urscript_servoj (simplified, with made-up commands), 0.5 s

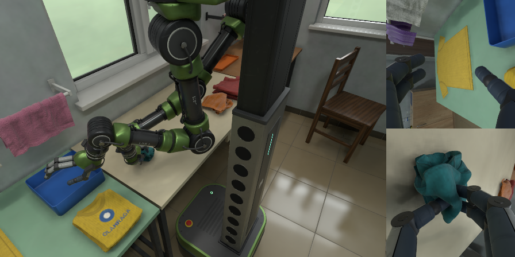R joints -67 38 37 -7 -82 139, 350 196 189, 26 -72 -64, 22 -60 77, 1, tips 0 -7 141, 12 12 146, -12 10 145. L joints 58 -15 135 10 -96 2, 333 562 387, 57 69 -44, -14 -45 -88, 70, tips 0 44 146, 12 -44 147, -12 -43 147. Torso joints 658. Base. Camera -325 715 979, 46 -64 -62, -82 -57 -3
right: servoj([-1.1689, 0.6598, 0.6456, -0.1178, -1.4373, 2.4200])
right: rq_move(254)
right: set_thumb([0.000, -0.007, 0.141])
right: set_index([0.012, 0.012, 0.146])
right: set_middle([-0.012, 0.010, 0.145])
left: servoj([1.0166, -0.2678, 2.3485, 0.1722, -1.6713, 0.0284])
left: rq_move(113)
left: set_thumb([0.000, 0.044, 0.146])
left: set_index([0.012, -0.044, 0.147])
left: set_middle([-0.012, -0.043, 0.147])
set_torso([0.658])
set_base([0.000, 0.000, 0.0000])

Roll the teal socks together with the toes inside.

right: servoj([-1.1647, 0.6394, 0.6821, -0.0831, -1.4083, 2.4105])
right: set_thumb([0.000, 0.008, 0.134])
right: set_index([0.012, -0.005, 0.139])
right: set_middle([-0.012, -0.004, 0.139])
left: set_thumb([0.000, 0.044, 0.145])
left: set_middle([-0.012, -0.044, 0.147])
